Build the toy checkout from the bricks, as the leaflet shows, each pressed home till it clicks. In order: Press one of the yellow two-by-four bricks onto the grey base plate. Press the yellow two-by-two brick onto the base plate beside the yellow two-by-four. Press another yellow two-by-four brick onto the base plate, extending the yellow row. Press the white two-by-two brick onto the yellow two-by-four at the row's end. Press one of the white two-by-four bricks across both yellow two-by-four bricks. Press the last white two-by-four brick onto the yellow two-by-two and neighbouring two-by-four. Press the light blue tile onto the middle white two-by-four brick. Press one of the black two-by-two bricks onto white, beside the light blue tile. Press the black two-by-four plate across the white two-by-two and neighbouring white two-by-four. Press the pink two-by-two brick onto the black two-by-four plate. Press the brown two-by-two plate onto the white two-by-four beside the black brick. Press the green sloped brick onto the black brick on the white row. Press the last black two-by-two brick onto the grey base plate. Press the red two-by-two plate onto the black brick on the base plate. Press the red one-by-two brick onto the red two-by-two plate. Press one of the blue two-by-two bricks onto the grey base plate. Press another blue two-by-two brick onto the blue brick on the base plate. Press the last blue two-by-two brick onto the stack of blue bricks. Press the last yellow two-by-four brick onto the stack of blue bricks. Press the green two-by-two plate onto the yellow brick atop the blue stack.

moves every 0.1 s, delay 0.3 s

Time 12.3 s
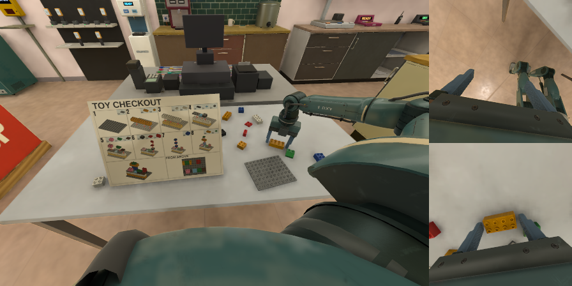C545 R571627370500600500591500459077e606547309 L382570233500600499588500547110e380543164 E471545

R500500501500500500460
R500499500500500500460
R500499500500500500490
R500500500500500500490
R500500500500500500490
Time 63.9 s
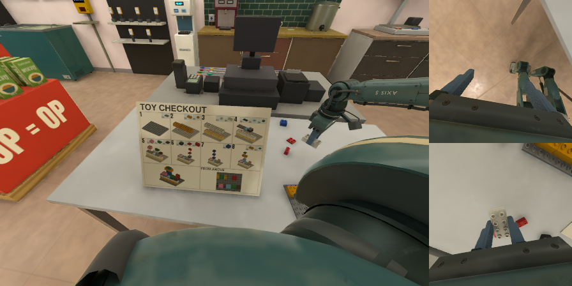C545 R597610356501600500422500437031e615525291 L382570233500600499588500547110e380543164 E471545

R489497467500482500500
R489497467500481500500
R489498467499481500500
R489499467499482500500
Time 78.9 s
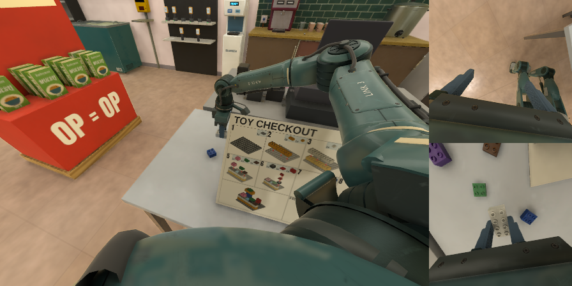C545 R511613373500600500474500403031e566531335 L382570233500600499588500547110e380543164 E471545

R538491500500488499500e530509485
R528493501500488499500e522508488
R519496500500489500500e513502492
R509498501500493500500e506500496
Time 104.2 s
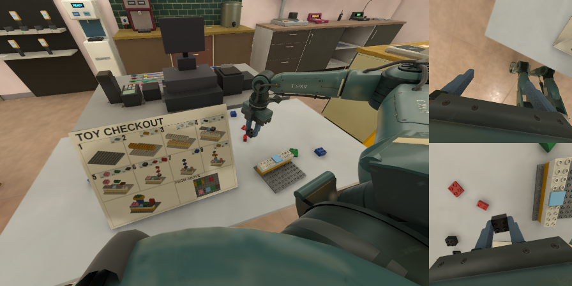C545 R539609366500600500557500418031e594537322 L382571233500600499588500547110e380543163 E471545

R518505460499505499500
R516509470499505500500
R513513479500504500500
R509514489500503500500
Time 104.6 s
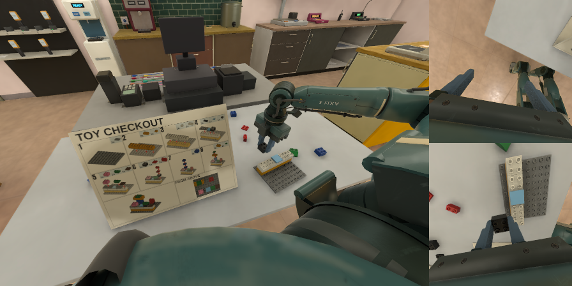C545 R547609345500600500551500414031e608541307 L382571233500600499588500547110e380543164 E471545

R506512497
R503507501
hold
hold
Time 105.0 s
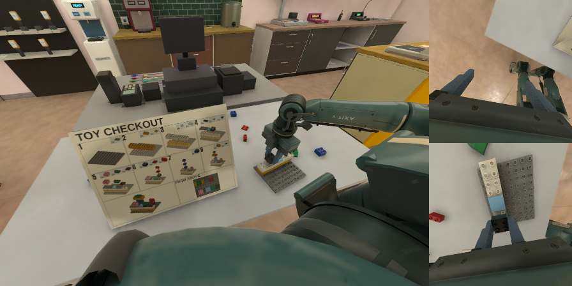C545 R552614337500600499546499411031e613544298 L382571233500600499588500547110e380543164 E471545

hold
hold
hold
R499500500
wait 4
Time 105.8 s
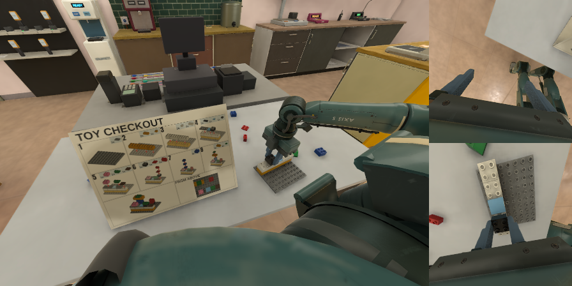C545 R552615338500600499546499411031e613544298 L382571233500600499588500547110e380543163 E471545

hold
hold
R501499501
R502499501500501500500
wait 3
R501504500
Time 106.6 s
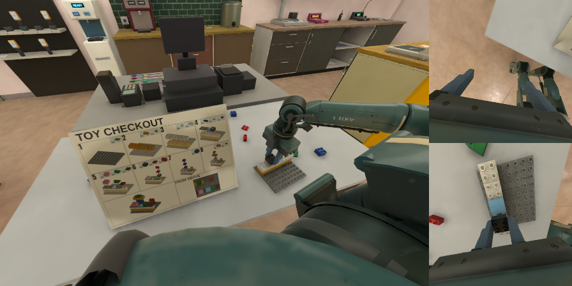C545 R552615338500600499546499411031e613544298 L382571233500600499588500547110e380543163 E471545

R502509500
R501512500
R500513500
R500514500
R500517500
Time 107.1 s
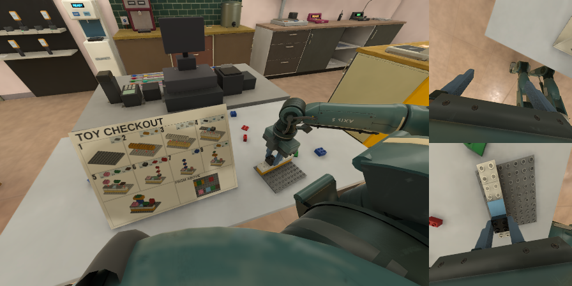C545 R553617338500600499546500411031e613544298 L382571233500600499588500547110e380543164 E471545

R500518500
hold
hold
R500513500
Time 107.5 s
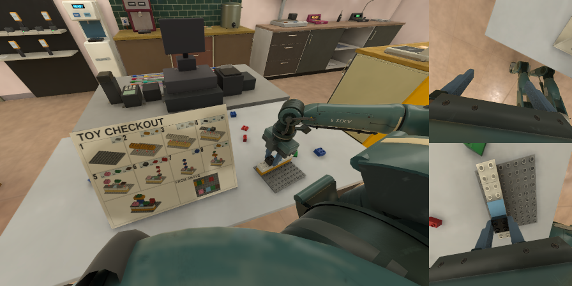C545 R553617339500600500546500411031e613544300 L382571233500600500588500547110e380543164 E471545

R500508500
R500504500
R500502500500500500514
R500501500
hold
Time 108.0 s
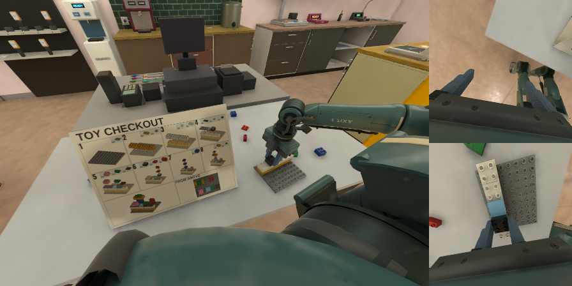C545 R553617338500600499545500411031e613544299 L382571233500600499588500547110e380543164 E471545

hold
R500498500
R500492500
R498484502
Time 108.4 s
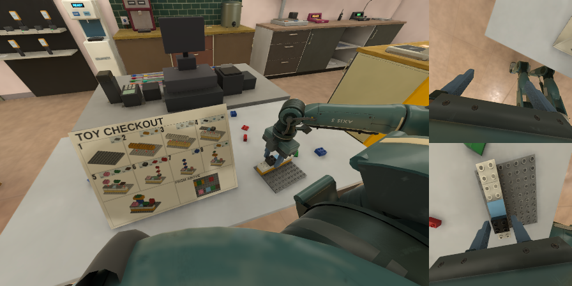C545 R553617338500600499546499411045e613544298 L382571233500600499588500547110e380543164 E471545

R489479512500503500500
R479479525500505500500
R472484535500507500500
R468491539500508500500e468484540 Le499500500
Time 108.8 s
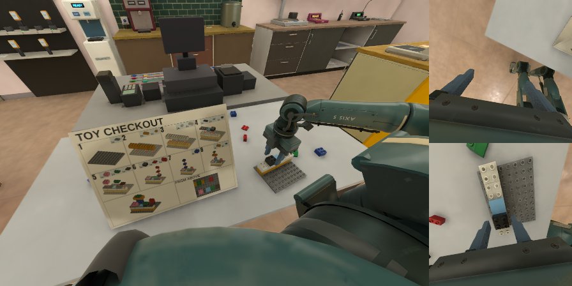C545 R552613339500600499545499411045e613544298 L382571233500600499588500547110e380543164 E471545

R466495540500508500500e464481539
R467496541500507501500
R470498537500507501500
R474499531500507500500
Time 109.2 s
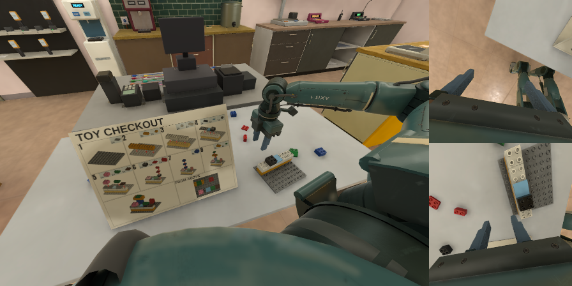C545 R540608353500600499536499407045e604540312 L382571233500600499588500547110e380543164 E471545

R480499523501507500500
R487499515501507500500
R494500508
hold
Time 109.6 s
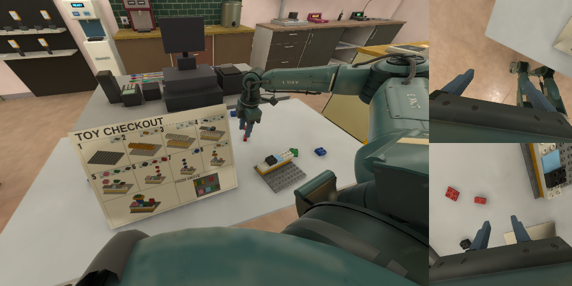C545 R529606368500600499526499403045e589535325 L382571233500600499588500547110e380543164 E471545

R500500500500500501500
hold
hold
hold
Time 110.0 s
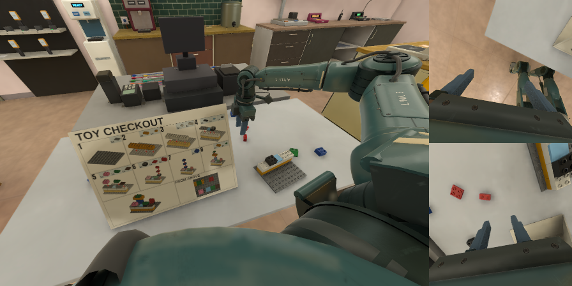C545 R526606371500600499521499402045e584534328 L382571233500600499588500547110e380543164 E471545

hold
R501500500
hold
R501500500
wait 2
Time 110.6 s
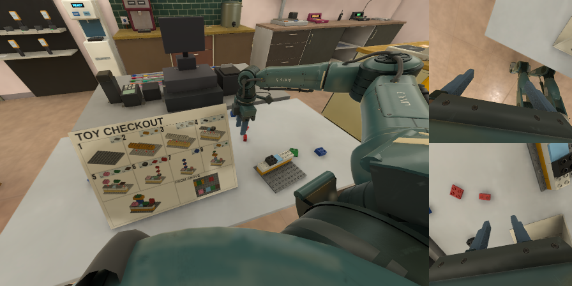C545 R527606371499600499521499402045e585534327 L382571233500600499588500547110e380543164 E471545

hold
B500499504
B502495517
B504490535
B507485551
B508482562
B509481566
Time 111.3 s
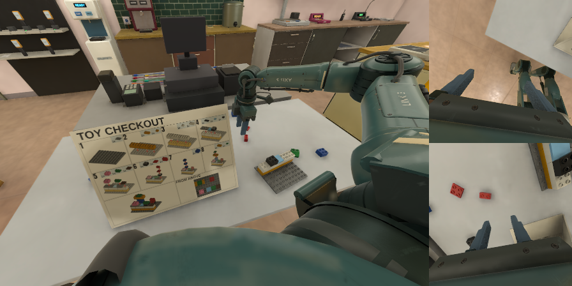C545 R527606371499600499521499402045e585535328 L382571233500600499588500547110e380543164 E471545

B509481565
B508484556
B505488543
B503493525
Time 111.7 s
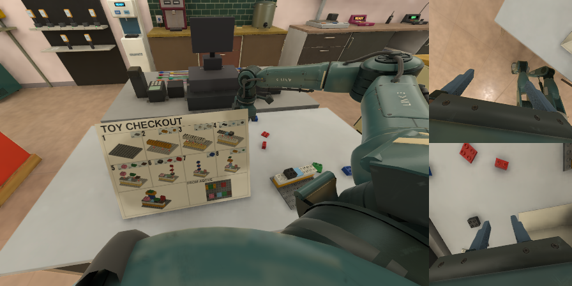C545 R527606371499600499521499402045e585535327 L382571233500600499588500547110e380543164 E471545

hold
hold
hold
hold
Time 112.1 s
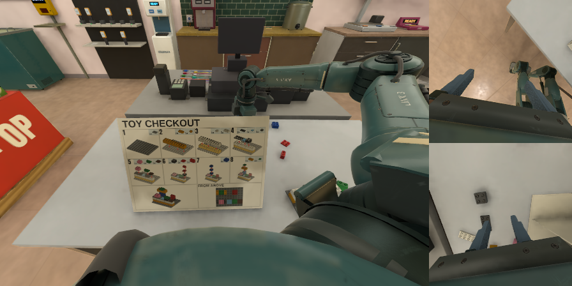C545 R527606371500600499521499402045e585535327 L382571233500600499588500547110e380543164 E471545

hold
hold
R494503505500502500500
R486507512500505500500
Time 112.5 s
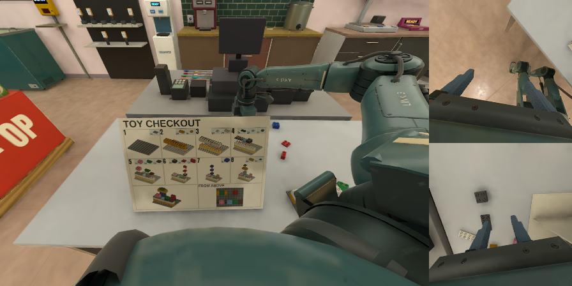C545 R527606371500600499521499402045e585535327 L382571233500600499588500547110e380543164 E471545

R477513521500506500500
R471518525500506500500
R473521523500506500500
R480522518500505500500
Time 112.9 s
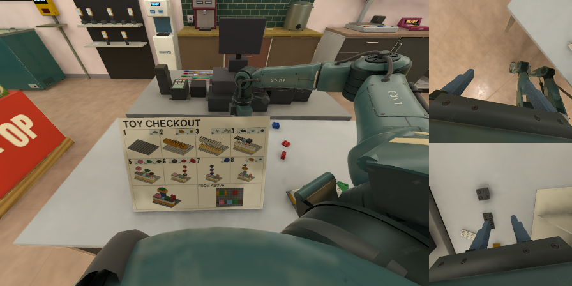C545 R523608375500600499516499401045e582535329 L382571233500600499588500547110e380543164 E471545

R489519510
R496514503501502500500
R499507501
hold
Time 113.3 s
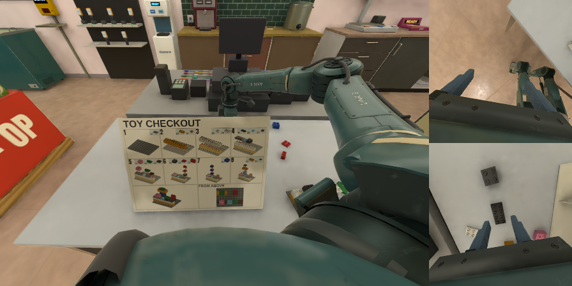C545 R514617383500600498509498400045e567539335 L382571233500600499588500547110e380543164 E471545

R500500500
hold
R500501500
R500507500
R500513501
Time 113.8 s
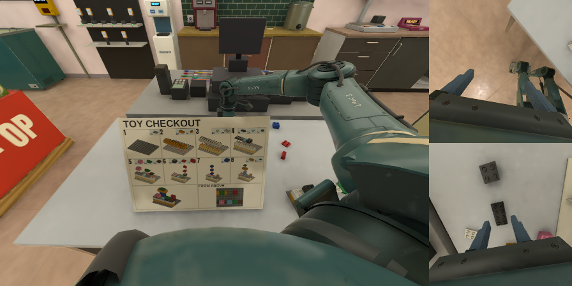C545 R513619384500600499507499400045e565541336 L382571233500600499588500547110e380543164 E471545

R500519501
R500521501500501500500
R500517501
R500511501
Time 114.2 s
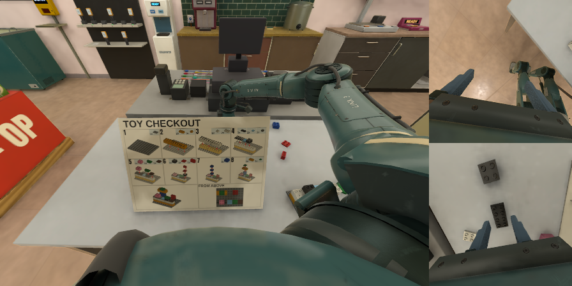C545 R513623384500600499507499400045e565542336 L382571233500600499588500547110e380543164 E471545

R499505500
hold
hold
R500500500500500500460
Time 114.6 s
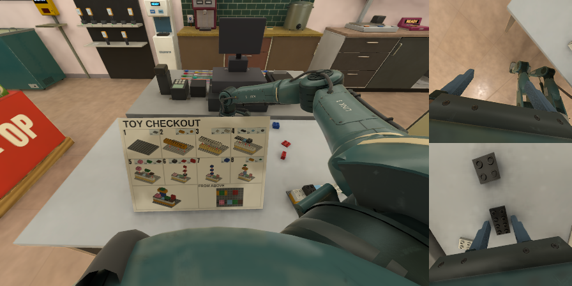C545 R513629384500600499507499400045e563545337 L382571233500600499588500547110e380543164 E471545

R500500500500500500460
R500500500500500500461
hold
hold
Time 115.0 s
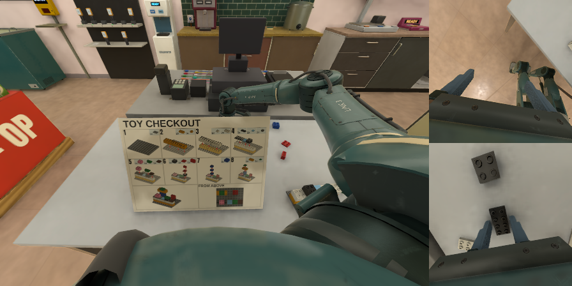C545 R513629384500600499507499400035e562546337 L382571233500600499588500547110e380543164 E471545

hold
R501490500
R502478499
R508468493e516480495
R517467486
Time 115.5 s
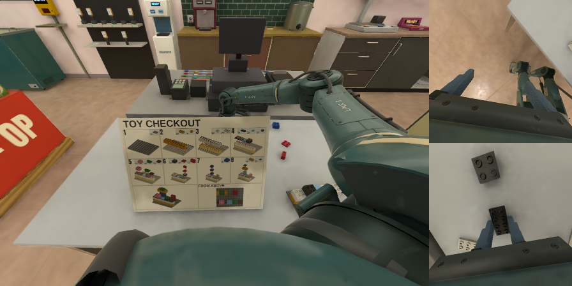C545 R513629384500600499507499400031e563546337 L382571233500600499588500547110e380543164 E471545

R529475476
R538485469499499500500
R543493466499498500500
R543496465
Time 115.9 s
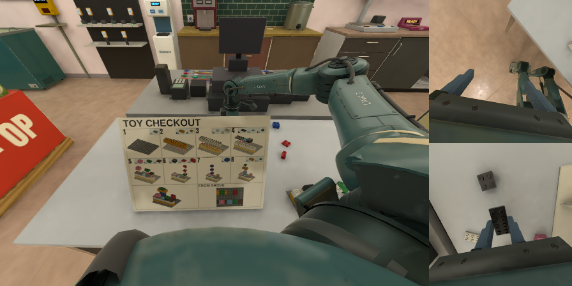C545 R518616380500600500507500400031e570538335 L382570233500600499588500547110e380543164 E471545

R543498465
R544498464500499499500
R543497465
R543497465499499500500
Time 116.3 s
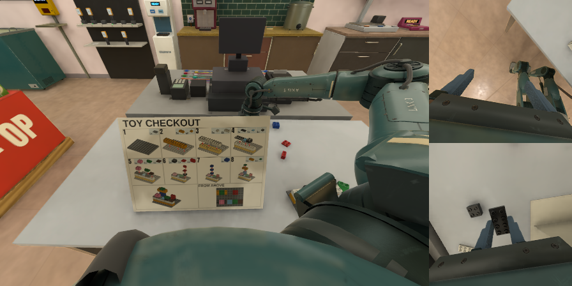C545 R535613365499600499508499400031e590537324 L382570233500600499588500547110e380543164 E471545

R543497465499499500500
R543498464
R543498464500498499500
R543498464e521517442
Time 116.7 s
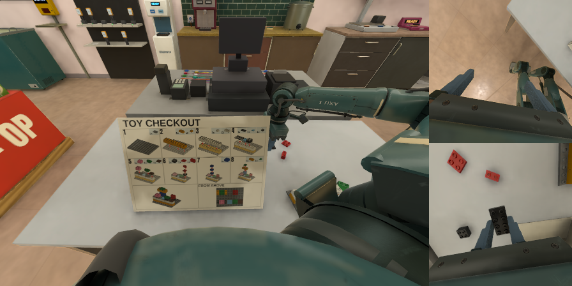C545 R553612351499600500510500400031e608542307 L382570233500600499588500547110e380543164 E471545

R543497465e516519439
R543498465499499500500e510517439
R543498464e505511439
R542499464499499499500e501506441
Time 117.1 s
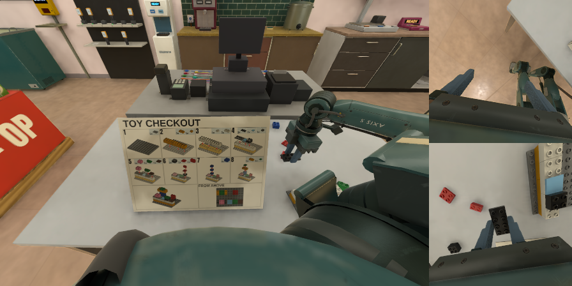C545 R570611335500600500512500401031e619548283 L382570233500600499588500547110e380543164 E471545

R538501467e497503447
R533503471499499500500e494503455
R525507476500498500500
R517511481
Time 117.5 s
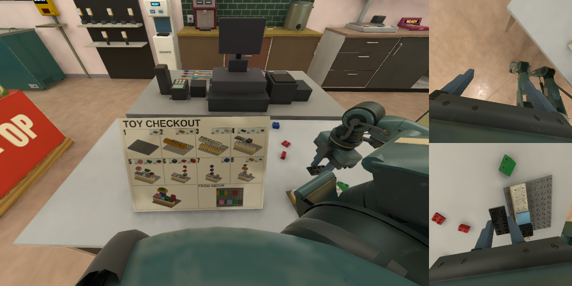C545 R587610320500600499514499401031e622554257 L382571233500600499588500547110e380543164 E471545

R506513489
R499512496
R498507499
hold
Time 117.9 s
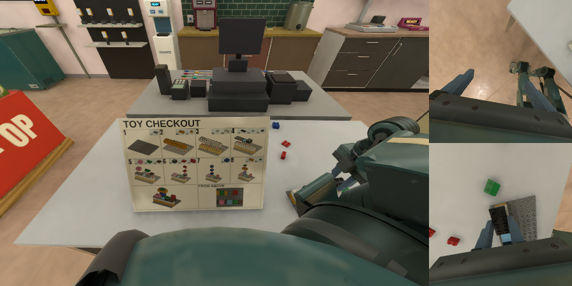C545 R597613311500600500515500401031e619554241 L382571233500600499588500547110e380543164 E471545

hold
hold
hold
R499500501
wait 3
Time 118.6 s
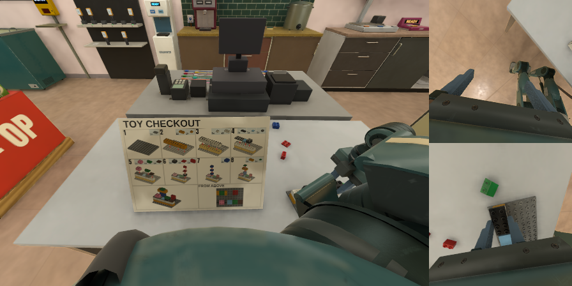C545 R596616310500600499515500401031e619554240 L382571233500600499588500547110e380543164 E471545

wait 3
R497500498
R494501497
R495501498
hold
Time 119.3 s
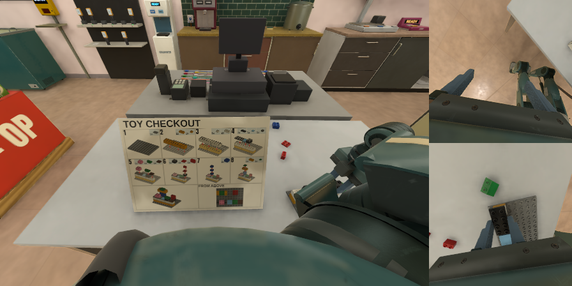C545 R596616311500600499515500401031e619554240 L382571233500600499588500547110e380543164 E471545

hold
hold
R498503499
R496506498
R498510499e502492503
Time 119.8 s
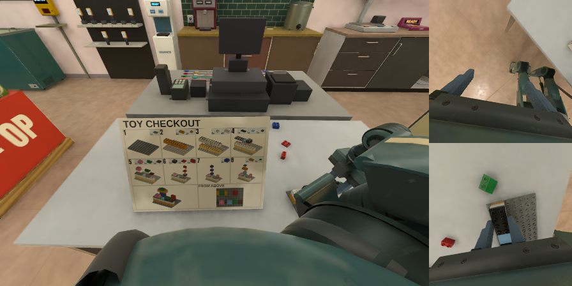C545 R594616310500600499515500401031e619554240 L382571233500600499588500547110e380543164 E471545

R500513500e503490503
R501517500
R501519500
R501520500
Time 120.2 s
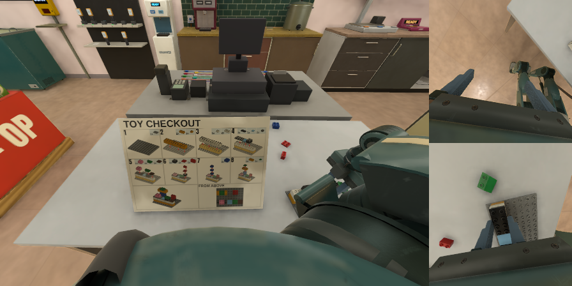C545 R594618310500600500515500401031e619553241 L382571233500600499588500547110e380543164 E471545

hold
hold
R501514500
R501508500
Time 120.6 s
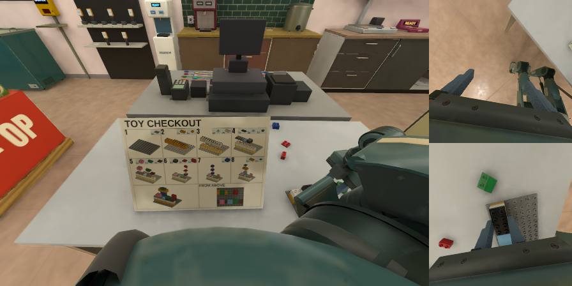C545 R594618310501600500515500401031e620551242 L382571233500600500588500547110e381543164 E471545

R501504500
R501502500499500501514
R501501500
hold
hold
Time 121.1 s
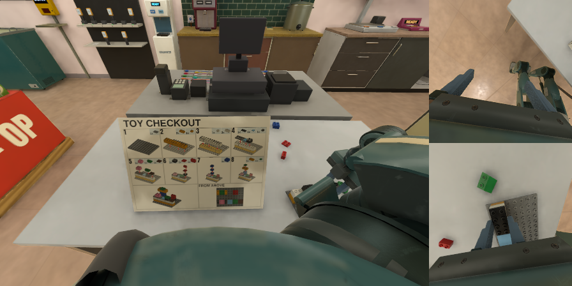C545 R594617310501600500515500401031e620550241 L382571233500600499588500547110e380543164 E471545

R499498501
R498491502500502500500e500503500
R496482505500505500500
R489476516500511500500
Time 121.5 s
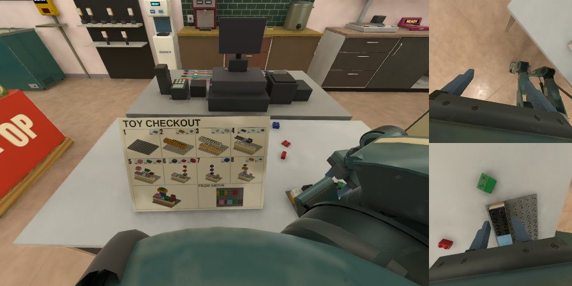C545 R594618309500600499515499401045e620550241 L382570233500600499588500547110e380543164 E471545

R481473528500515500500
R475474536500517500500e506500551
R473476539500517501500e503500555
R472478541500517501500e499496558
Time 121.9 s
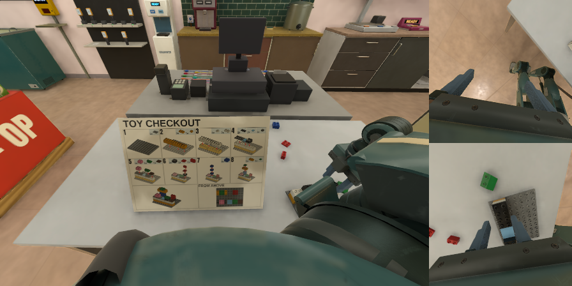C545 R592611313500600499507500400045e620550245 L382570233500600499588500547110e380543164 E471545

R472480541500517500500e495494557
R471480541500517500500e491491556
R470481540500517500500e487490554
R467482538500517500500
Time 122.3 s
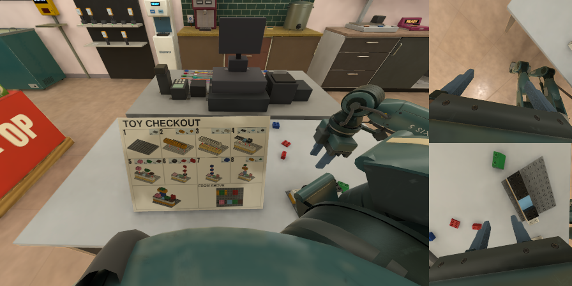C545 R581601329499600499483499401045e622550267 L382570233500600499588500547110e380543164 E471545

R465482537501517500500
R462484534501517500500
R459486531501517500500
R455487527500517501500
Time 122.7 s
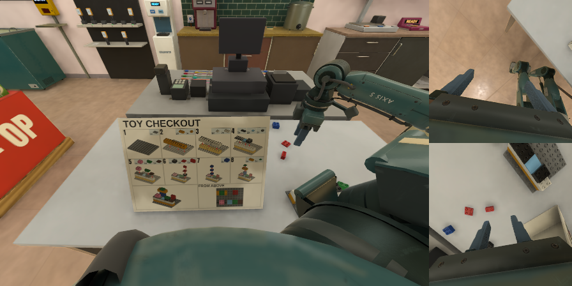C545 R569593345500600499459499409045e617545290 L382571233500600499588500547110e380543164 E471545

R453489524500517501500
R452491521500517500500
R452492519501517500500
R454493516501517500500e464487528
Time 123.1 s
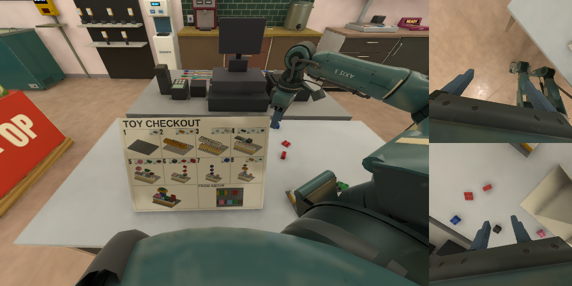C545 R552587359500600499438499422045e606539309 L382571233500600499588500547110e380543164 E471545

R459495513500517500500
R469495510500516500500
R479497506500515501500
R490499503500510501500
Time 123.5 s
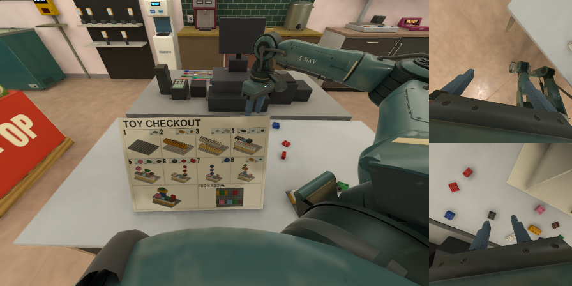C545 R532583367500600499421500439045e591534323 L382571233500600499588500547110e380543164 E471545

R497500501
hold
hold
Re501497499
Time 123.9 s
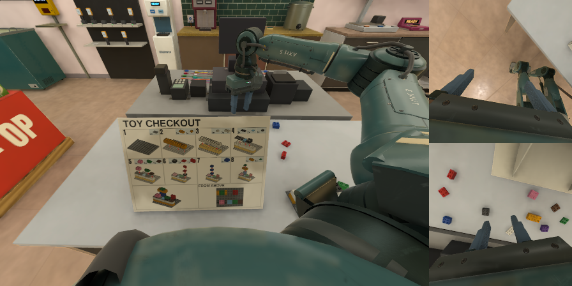C545 R522582370500600499410499457045e583532328 L382570233500600499588500547110e380543164 E471545

Re500488498
Re498482498
Re499483497
Re498483497
